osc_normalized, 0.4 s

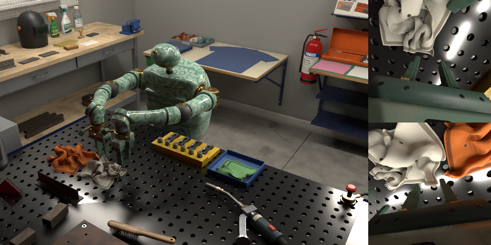R 679 0 55, 2 13 -99, -13 -98 -13, 46. L 685 139 72, 0 -1 -100, -99 -11 1, 44. Base. Camera 1736 1163 1026, -74 -49 -47, -56 83 1

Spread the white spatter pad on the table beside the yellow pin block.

[0.001, 0.006, -0.088, 0.000, 0.000, 0.000, 0.17, 0.015, 0.000, -0.166, 0.000, -0.006, -0.121, 0.21, 0.000, 0.000, 0.000]
